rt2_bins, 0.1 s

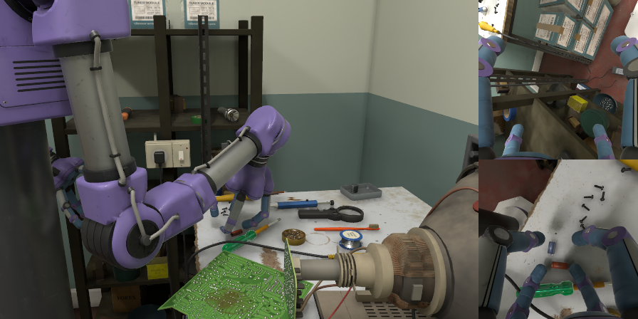R 436 -175 792, -2 39 -92, 54 -77 -34, 63, tips 0 -41 179, 42 0 178, 0 41 179, -42 0 179. L 332 280 744, 43 -64 -64, -90 -36 -24, 195, tips 0 110 179, 110 0 179, 0 -110 179, -110 0 179. Camera -247 -779 1233, 73 62 -30, 65 -76 0

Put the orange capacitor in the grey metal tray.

0 128 128 126 128 128 128 173 128 128 128 128 128 128 128 128 128 128 128 128 128 128 128 128 128 128 0 128 128 128 128 128 128 128 128 128 128 128 128
